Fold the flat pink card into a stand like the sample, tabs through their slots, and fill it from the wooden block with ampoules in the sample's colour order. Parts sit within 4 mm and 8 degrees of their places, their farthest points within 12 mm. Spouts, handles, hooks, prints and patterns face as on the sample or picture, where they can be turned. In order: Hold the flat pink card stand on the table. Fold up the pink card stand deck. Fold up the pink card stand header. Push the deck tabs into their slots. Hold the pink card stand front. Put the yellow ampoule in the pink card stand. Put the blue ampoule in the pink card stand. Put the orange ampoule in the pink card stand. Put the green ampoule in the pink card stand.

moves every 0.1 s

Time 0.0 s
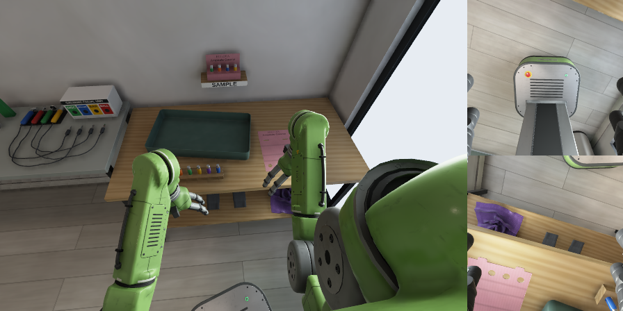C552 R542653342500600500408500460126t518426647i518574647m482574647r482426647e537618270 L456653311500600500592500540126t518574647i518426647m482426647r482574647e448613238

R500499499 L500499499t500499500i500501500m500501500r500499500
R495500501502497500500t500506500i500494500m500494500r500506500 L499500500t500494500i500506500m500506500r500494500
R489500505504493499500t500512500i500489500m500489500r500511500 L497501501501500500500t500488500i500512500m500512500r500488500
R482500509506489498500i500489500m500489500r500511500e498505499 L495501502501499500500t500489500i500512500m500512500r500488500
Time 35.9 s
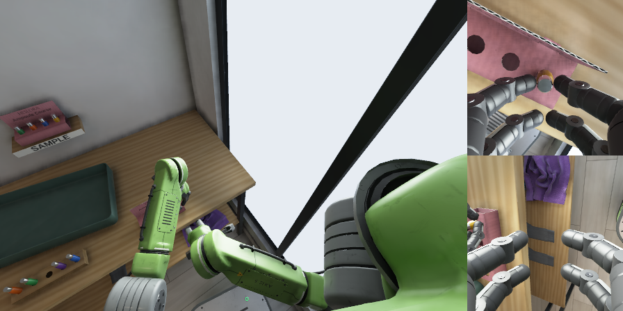C552 R470672300474589537551545427030t519477646i518523647m482523646r482477647e558636256 L443685337485599508550500586017t518516647i518483647m482491644r482509644e448629255

Li500499500m500494502r500506502
Lm500494502r500506502
L500497499m500494502r500506502
L500487499i500499500
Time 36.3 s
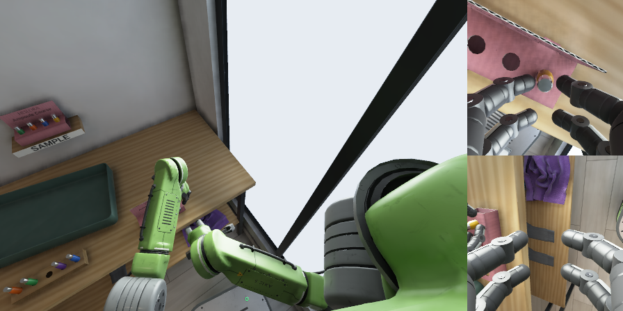C552 R470672300474589537551545426030t519477646i518523647m482523646r482477647e558636256 L443684337485599508550500586019t518517647i518483647m482484646r482516646e448628255

L498475498i500499500
L492463494
L484457488
L472466481
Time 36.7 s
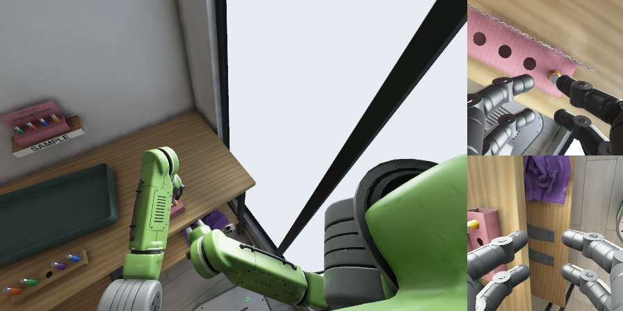C552 R470672300474589537551545426030t519477646i518523647m482523646r482477647e557636256 L440671335485598509551500586020t518517647i518482647m482483646r482517646e447625253

L461481474
L454494470
L453503469
L453507468
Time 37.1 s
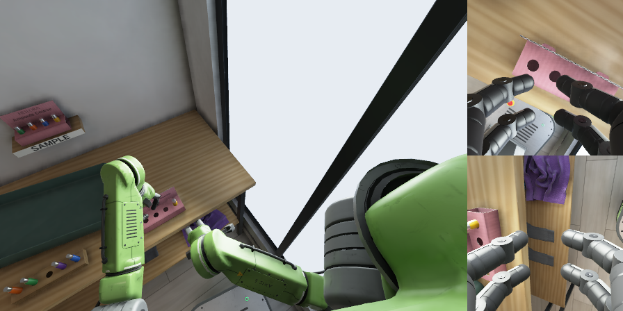C552 R470672300474589537551545427030t519477646i518523647m482523646r482477647e558636257 L422667323486599509551499586020t518517647i518482647m482483646r482517646e443625244

L453507468
L453506469
L454507469
L454507469
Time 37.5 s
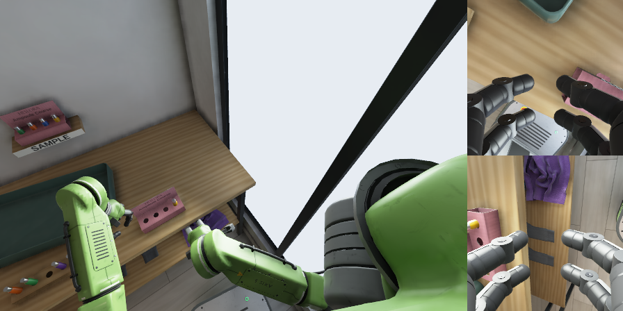C552 R470672300474589537551545427030t519477646i518523647m482523646r482477647e558636257 L399670309486599509551500586020t518517647i518482647m482483646r482517646e441626236

L454507469
L453507469
L454507469500500501500
L455506469
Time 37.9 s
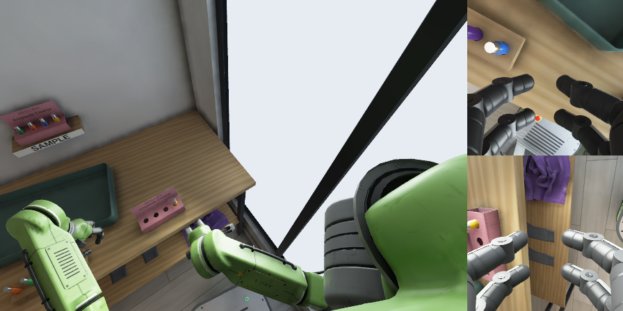C552 R470672300474589537551545427030t519477646i518523647m482523646r482477647e558636257 L379673295486599509551499586020t518517647i518482647m482483646r482517646e438627233

L458507471
L468508479
L480509487
L491506493
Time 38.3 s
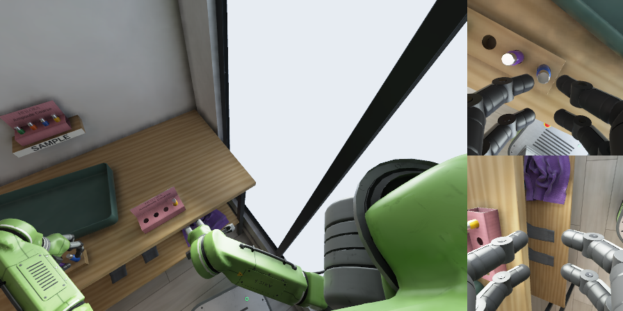C552 R470672300474589537551545427030t519477646i518523647m482523646r482477647e558636257 L367677287486599509551500586020t518517647i518482647m482483646r482517646e435628233

hold
hold
hold
hold
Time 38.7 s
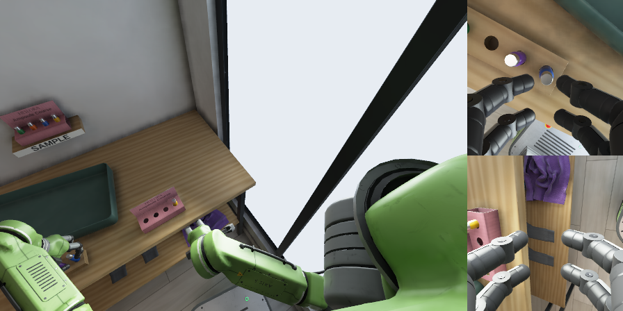C552 R470672300474589537551545427030t519477646i518523647m482523646r482477647e558636257 L366677287485598509551500586020t518517647i518482647m482483646r482517646e434628233

hold
L501499500
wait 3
L501505499500501500500
L501511500
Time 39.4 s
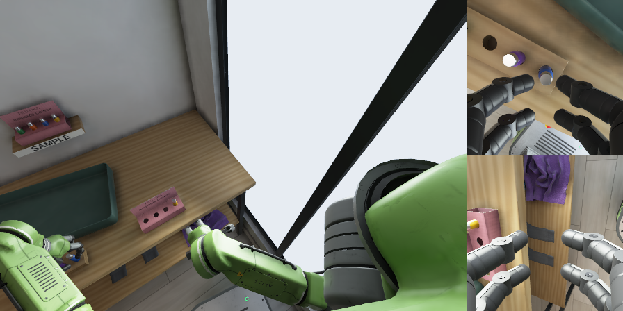C552 R470672300474589537551545427030t519477646i518523647m482523646r482477647e558636257 L367679287485598509551500586020t518517647i518482647m482483646r482517646e435628233

L501514500
L501513499t500497500i500503500m500502501r500499501
L501509499t500495500i500505500m500504501r500496501
Lt500495500m500504500
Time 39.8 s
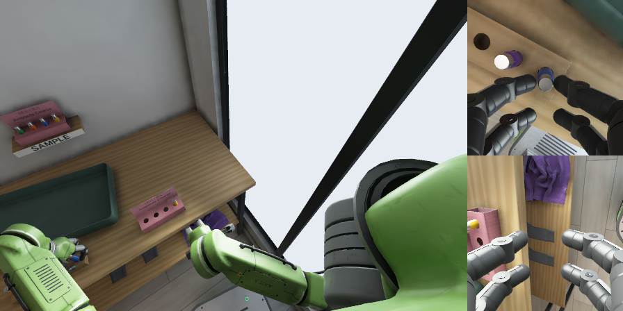C552 R470672300474589537551545427030t519477646i518523647m482523646r482477647e558636257 L367684287485598509551500586013t518514647i518485647m482485647r482516647e435630233

L501500500t500495500i500505500m500506500r500494500
Lt500499500i500502500m500505500r500495500
Lt500494498i500509497m500508497r500492497
Lt500489494i500517492m500515492r500485492
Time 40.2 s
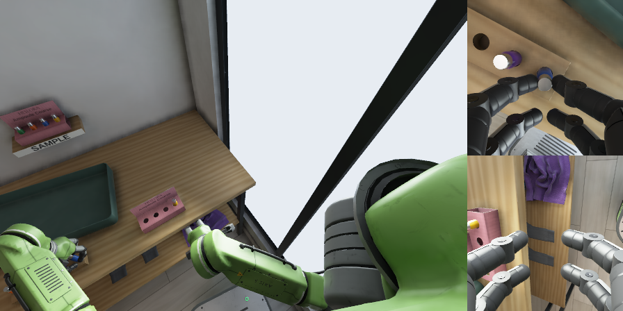C552 R470672300474589537551545427030t519477646i518523647m482523646r482477647e558636257 L367684288485598509551500586010t518512647i518486647m482492646r482508646e435630233

L500498499t500484492i500523488m500520489r500480489
L500487499m500516491r500484491
L502475500t500484493i500523489m500516492r500484492
L507467503
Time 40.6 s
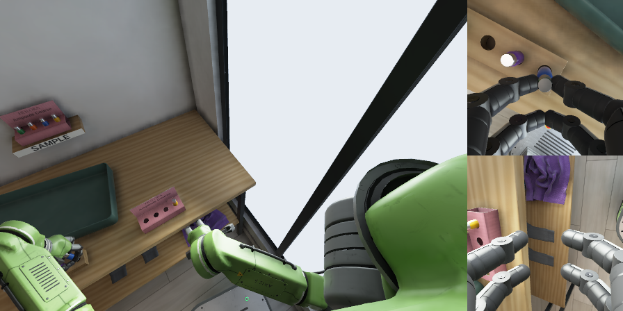C552 R470672300474589537551545427030t519477646i518523647m482523646r482477647e558636257 L367677288485598509551500586008t518511646i518488646m482495644r482505644e435628233

L514467508
L527478516
L539491524
L546499528
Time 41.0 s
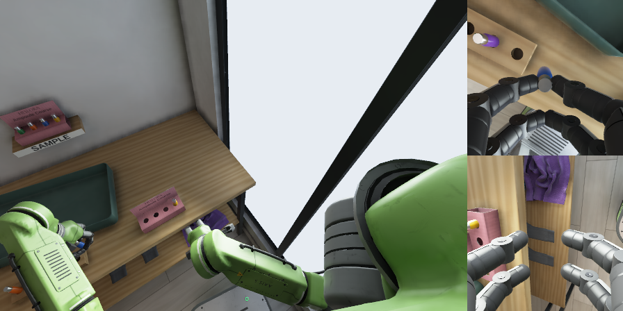C552 R470672300474589537551545427030t519477646i518523647m482523646r482477647e558636257 L380669296485598509551500586008t518511646i518487646m482495644r482505644e437626233

L548500530
L549501530
L548501530
L548501530
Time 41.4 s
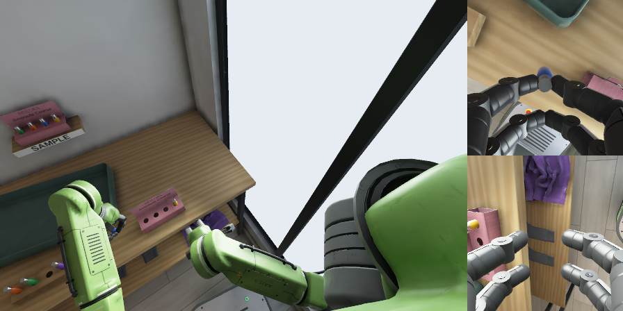C552 R470672300474589537551545427030t519477646i518523647m482523646r482477647e558636257 L401670309484598509551501586008t518511646i518487646m482495644r482505644e441627235

L548500530
L548500529
L549501529
L547501529
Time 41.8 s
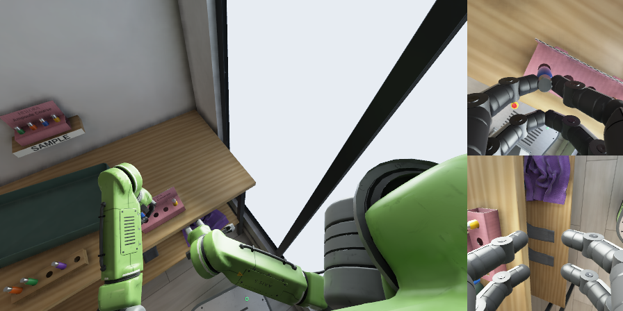C552 R470672300474589537551545427030t519477646i518523647m482523646r482477647e558636257 L421670322484598508551501586008t518511646i518487646m482495644r482505644e443627241

L544500528
L535499522
L525500515
L513500507
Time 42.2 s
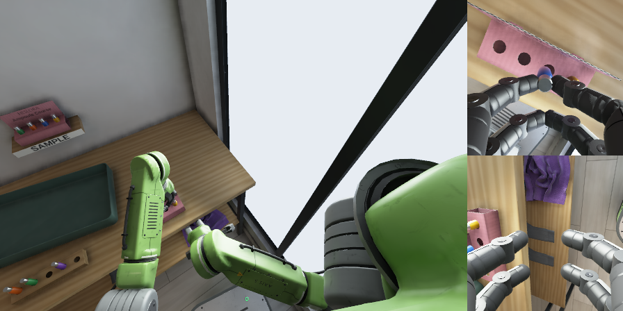C552 R470672300474589537551545426030t519477646i518523647m482523646r482477647e557636256 L434671330484598508551501586008t518511646i518487646m482495644r482505644e446626249

L504499501
hold
hold
hold
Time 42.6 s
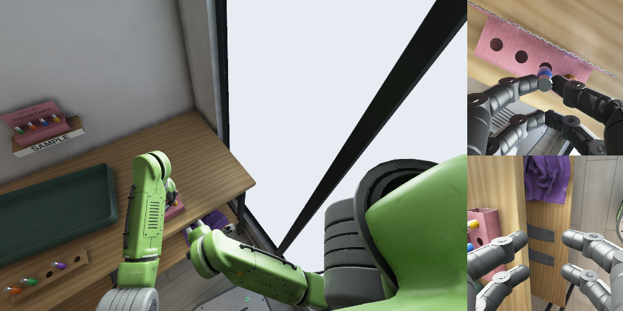C552 R470672300474589537551545427030t519477646i518523647m482523646r482477647e558636257 L435671331485598509551500586008t518511646i518487646m482495644r482505644e446626250

hold
hold
L499500499
hold
L500499499
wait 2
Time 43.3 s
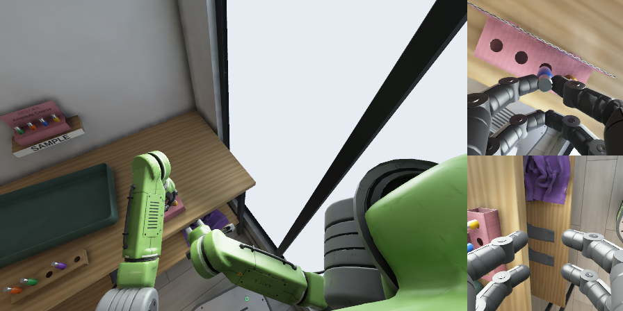C552 R470672300474589537551545426030t519477646i518523647m482523646r482477647e558636257 L435671331485598509551500586008t518511646i518487646m482495644r482505644e446626250

L500505500
L500511502
L500516501
L501518499
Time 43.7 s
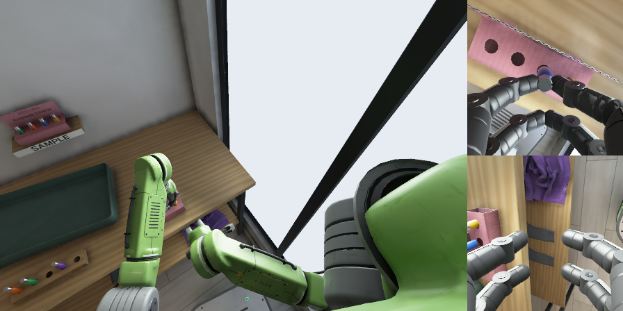C552 R470672300474589537551545427030t519477646i518523647m482523646r482477647e557636257 L435675332485598509551500586008t518511646i518487646m482495644r482505644e446627250

L501518499
L500518499
L500517499
L500514499
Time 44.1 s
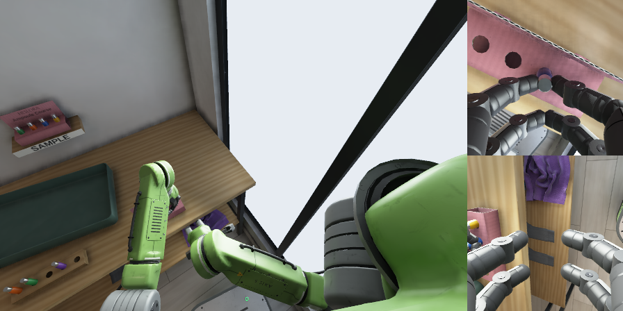C552 R470672300474589537551545427030t519477646i518523647m482523646r482477647e558636257 L435683332485598509551500586008t518511646i518487646m482495644r482505644e446630249

L500508499
hold
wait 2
Lt500492496i500512495m500508496r500492496
Lt500499500i500501500m500501500r500499500
